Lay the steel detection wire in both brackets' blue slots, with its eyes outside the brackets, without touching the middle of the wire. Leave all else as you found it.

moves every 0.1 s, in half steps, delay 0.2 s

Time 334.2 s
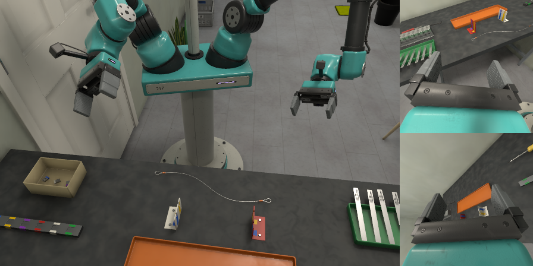C545 R438607380502527404422561516094 L577656422455523414419530551094

hold
R502506500502498502500 L495500495500504500500
R508516503505494507500 L488502488502508502500
R515534505510484514500 L476504474503516505500
R525554508515474521497 L463504457505526505497
R533572512517466529500 L449504443510536502500
R536580514521460534494 L444506438514540500494
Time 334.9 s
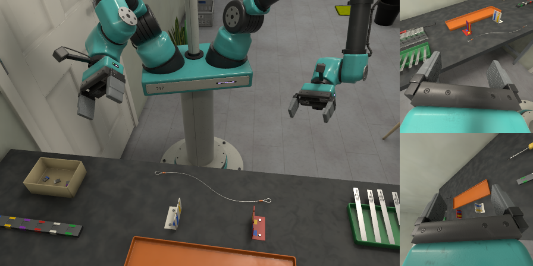C545 R440613381508533406417555512091 L573656418446524419424527558091

R538586515522456536500 L440508433519540497500
R538582517520454536492 L442508433522538491492
R538580517519452534500 L444508434523534486500
R536574516517452533492 L448510438523528482492
R534574516517450533500 L449510439524522476500
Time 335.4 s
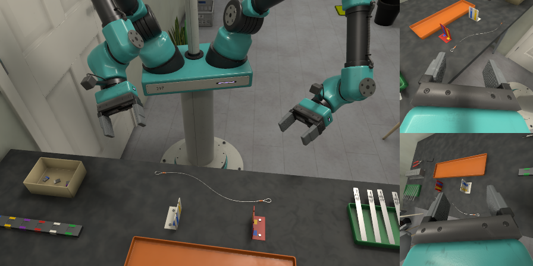C545 R450634385529555421405526483077 L558658401423536448451518585077

R532572517517448531494 L453512441525516474494
R530570517515448531500 L457516442525512472500
R528568515513448529497 L461518445526508468497
R528568515513448529500 L462520449522502465500
R526568515514448527500 L464524451520498465500
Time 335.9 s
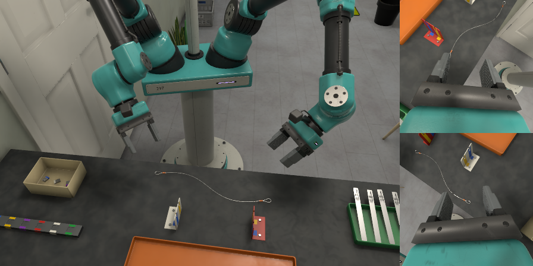C545 R460656390541577452422502438060 L544662383429566476471504596060

R524568514514448527500 L468528452518494465500
R520568514514448527500 L469532454516490464500
R518564513512452522500 L474534461512488467500
R514556511511458518500 L479532466509488471500
R509542508508468513500 L488526478506492479500
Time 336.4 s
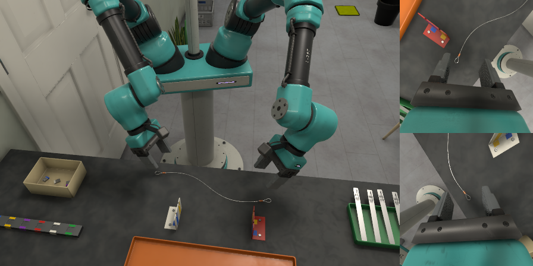C545 R466674394537591482460498408060 L535670371455588485466499594060

R505526505507480509500 L492518487502494486500
R504514503503490505500 L497510493501496492500
R502504500 L498504500
hold
hold
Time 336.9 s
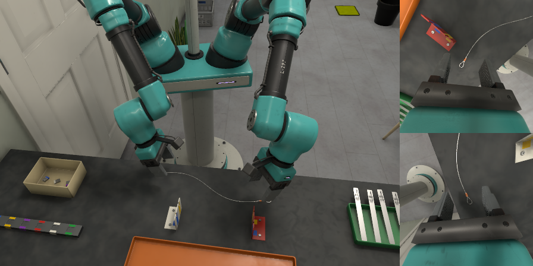C545 R467681395532594492477500403060 L533674367467593486461500592060

R500500500500500500470 L500502500500500500470
R502504500 L500508500
R504510501 L498516502
R506518503 L496530501
R506524503500498500500 L494542501500502500500
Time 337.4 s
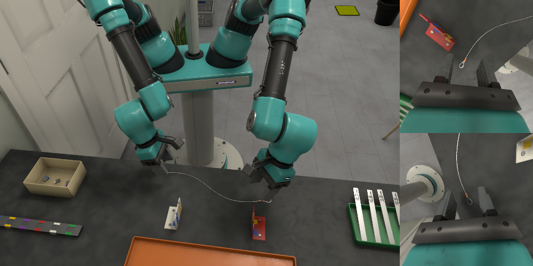C545 R468682395532594492477500403038 L533675367467593486461500592041

R504528501 L496546501
R502526500 L498542500
R500524500 L500536500
R500520500 L500530500
R500514500 L500522500
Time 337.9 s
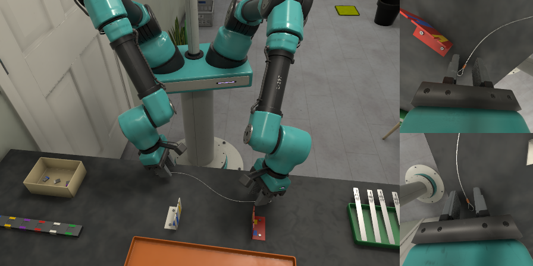C545 R469688396532594493478500402030 L532686367467593486462500592030

R500512500 L502516500
R500510500 L502510500
R500508500500500500470 L500508500500500500470
R500504500 L500506500
L503504496
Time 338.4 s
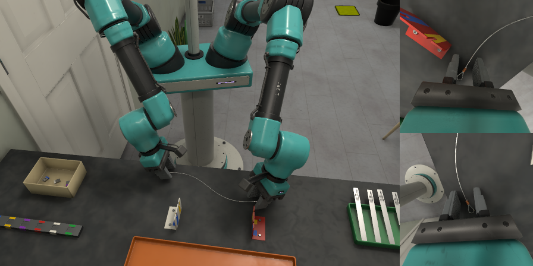C545 R469690396532594494478501402027 L531689368467593487462499592026

hold
hold
hold
hold
hold
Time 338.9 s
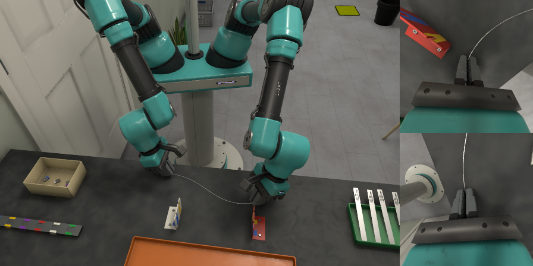C545 R468690396532594493478500402005 L532689368467593486462500592005

R500494500 L500494500
R500482500 L500482500
R502460500498502502500 L498458502498506500500
R500444500495504503500 L498442502494516497500
R501432496491504505500 L500432500490524496500
R500432488489504506500 L503432496489530496500
R496446463489502506500 L507446481487532496500
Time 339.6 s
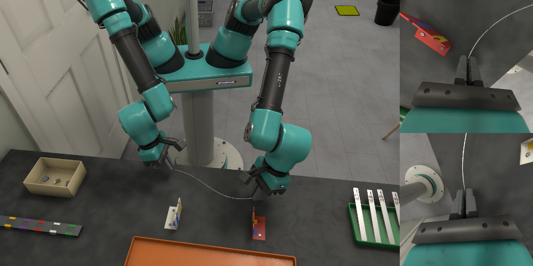C545 R468682396531595491477498403005 L532681368467593486467502594005

R492468440489498506500 L514468464487530496500
R494488428487496506500 L516490456487528496500
R495500424487496506500 L516500454485528493500
R495506420487496506500 L514508454487526494500
R497508422487496506500 L514510456489522494500
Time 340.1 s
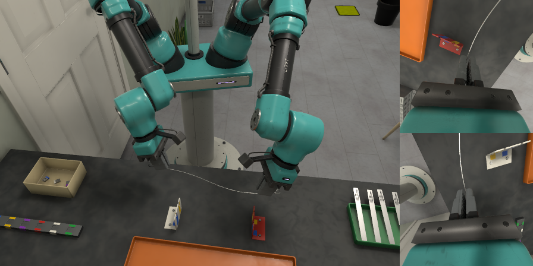C545 R467670382525595479478485404005 L534670360466593484498517599005

R496508426489496504500 L511510457489516496500
R498508429491494505500 L511508457490512496500
R498508439493494503500 L510508463494506497500
R498506451496494501500 L507506469496500497500
R497504467 L506504479
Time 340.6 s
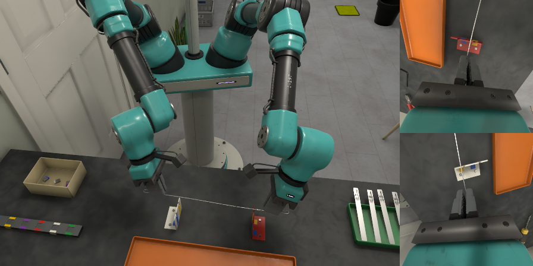C545 R467672362523593472483475405005 L537672348467592480515526595005

R497502479500498502500 L504502487
R497502491
R498502498500500500500
hold
hold
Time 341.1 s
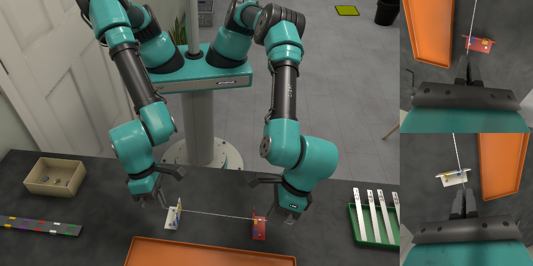C545 R467673355523593471486474404005 L538673344468592479515527595005

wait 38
R496500499 L502502500
R496504497 L502504500
R497510495 L502510500
R497516495 L502514500
R496520497 L502518500
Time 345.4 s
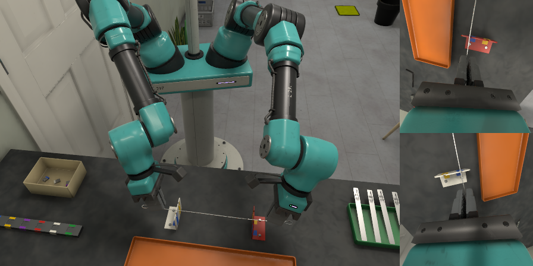C545 R467674355523593471486474404005 L538673344468592479515527595005

R498524500500498500500 L502520502500496500500
R500524498500488500500 L499522504504486501500
R503520494498478500500 L497520508510474504500
R504512490498466500500 L494514511513460506500
R504506489498454500500 L494508513517452507500
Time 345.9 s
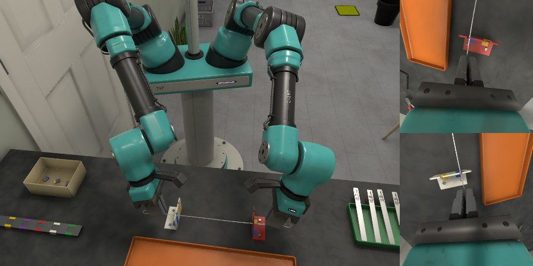C545 R467679354525593472489474404005 L538678345468592479511526596005

R502502488496450497500 L494504513519448507500
R502500488496454497500 L496504511519450507500
R502500490498464500500 L498502510513462506500
R501500494498476500500 L499502506509476506500
R500500498500488500500 L499502504506488503500
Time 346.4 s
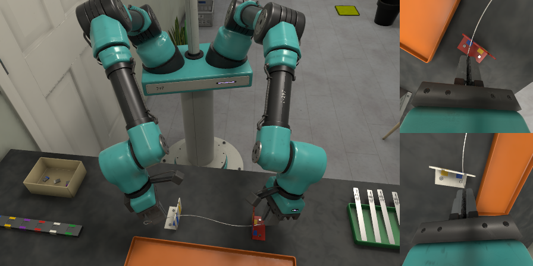C545 R468680350536592482529471409005 L536681348471594481465508593005

L500502502502496500500
hold
hold
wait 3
R500500498500500500523 L500500500500500500523
hold
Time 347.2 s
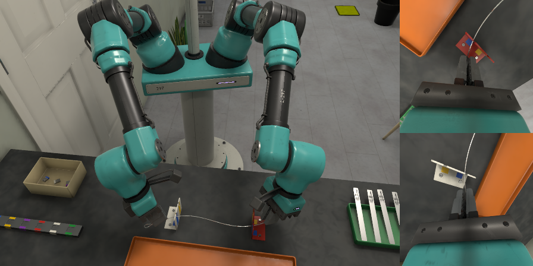C545 R468680350537592485537471412005 L536681349471594481457505590005

hold
hold
hold
R498494502 L502494502
R493486503500500500540 L506486503500500500540
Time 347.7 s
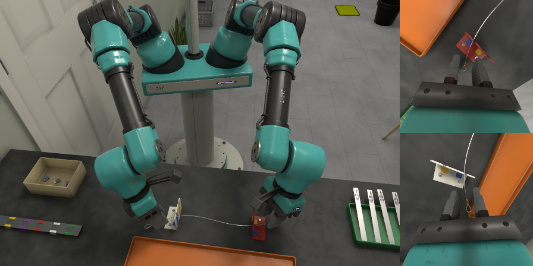C545 R468680350537592485537471412028 L536681349471594481457505590028

R487468506500500500540 L509468506500500500540
R480452509500500500540 L514450511500500500540
R474434512500500500540 L520432514500500500540
R470426511500500500540 L524424516500500500540
R474436510500500500537 L520434514500500500534
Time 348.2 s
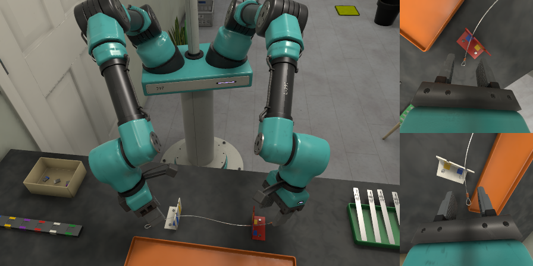C545 R465674351537592485536471412049 L538674350471594481457505590051

R481456507 L515454509
R491480505 L507478505
R496492501
R500500500
hold
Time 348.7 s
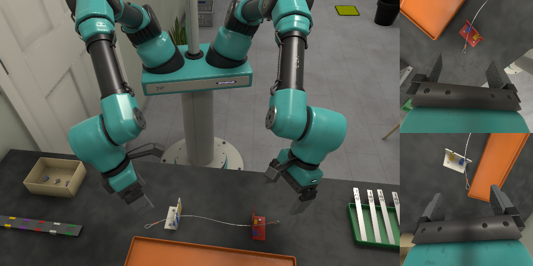C545 R459660353537592485536471412094 L543660353471594481457505590094

hold
hold
hold
hold
hold
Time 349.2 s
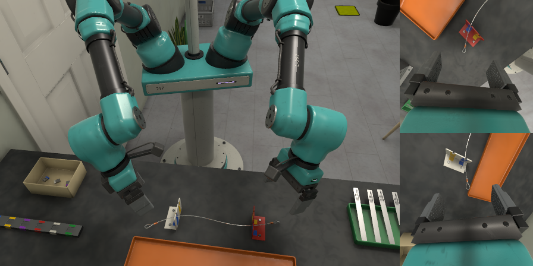C545 R459660353537592485537471412094 L543660353471594481457505590094

hold
hold
hold
hold
hold
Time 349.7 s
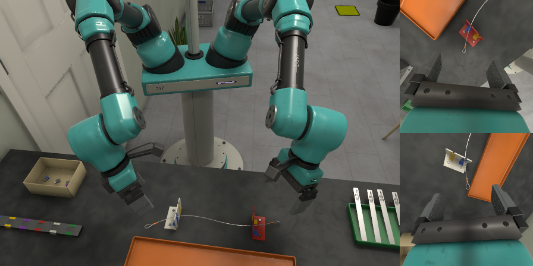C545 R459660353537592485537471412094 L543660353471594481457505590094

done
